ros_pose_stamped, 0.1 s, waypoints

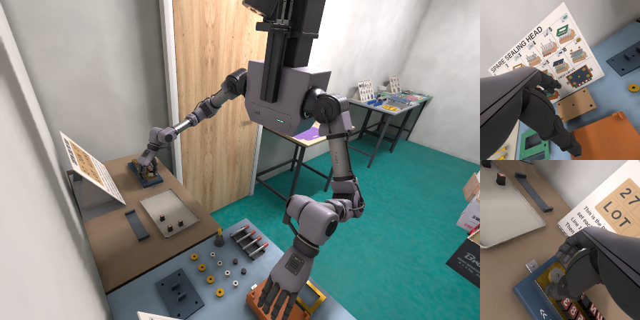R 396 -499 59, 0 0 -100, 96 27 0, 50, tips 16 14 125, 23 79 125, 5 79 126, -11 40 66, -27 38 60. L 487 386 198, 0 0 -100, -100 0 0, 96, tips 15 12 123, 26 -105 124, 5 -106 125, -16 -106 122, -40 -102 103. Base. Camera 838 516 795, -65 -56 -51, -69 72 8
right_pose: {position: {x: 0.3965, y: -0.4988, z: 0.0592}, orientation: {x: -0.606, y: -0.796, z: 0.001, w: 0.001}}
right_gripper: {position: 0.0497}
right_thumb: {thumb_x: 0.0156, thumb_y: 0.0143, thumb_z: 0.1249}
right_index: {index_x: 0.0234, index_y: 0.0790, index_z: 0.1255}
right_middle: {middle_x: 0.0050, middle_y: 0.0790, middle_z: 0.1256}
right_ring: {ring_x: -0.0113, ring_y: 0.0398, ring_z: 0.0656}
right_little: {little_x: -0.0271, little_y: 0.0378, little_z: 0.0595}
left_pose: {position: {x: 0.4869, y: 0.3859, z: 0.1982}, orientation: {x: 0.707, y: -0.707, z: 0.000, w: 0.000}}
left_gripper: {position: 0.0960}
left_thumb: {thumb_x: 0.0150, thumb_y: 0.0120, thumb_z: 0.1231}
left_index: {index_x: 0.0259, index_y: -0.1054, index_z: 0.1244}
left_middle: {middle_x: 0.0050, middle_y: -0.1062, middle_z: 0.1253}
left_ring: {ring_x: -0.0161, ring_y: -0.1063, ring_z: 0.1217}
left_little: {little_x: -0.0397, little_y: -0.1020, little_z: 0.1032}
base: {forward: 0.0000, left: 0.0000, turn_left: 0.000}

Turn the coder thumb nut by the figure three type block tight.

right_pose: {position: {x: 0.3916, y: -0.5023, z: 0.0592}, orientation: {x: -0.526, y: -0.850, z: 0.001, w: 0.000}}
right_gripper: {position: 0.0499}
right_thumb: {thumb_x: 0.0146, thumb_y: 0.0143, thumb_z: 0.1239}
right_index: {index_x: 0.0235, index_y: 0.0792, index_z: 0.1255}
right_middle: {middle_x: 0.0050, middle_y: 0.0786, middle_z: 0.1255}
right_ring: {ring_x: -0.0113, ring_y: 0.0397, ring_z: 0.0657}
right_little: {little_x: -0.0273, little_y: 0.0377, little_z: 0.0596}
left_pose: {position: {x: 0.4868, y: 0.3860, z: 0.1984}, orientation: {x: 0.707, y: -0.707, z: 0.001, w: 0.000}}
base: {forward: -0.0002, left: -0.0001, turn_left: 0.000}
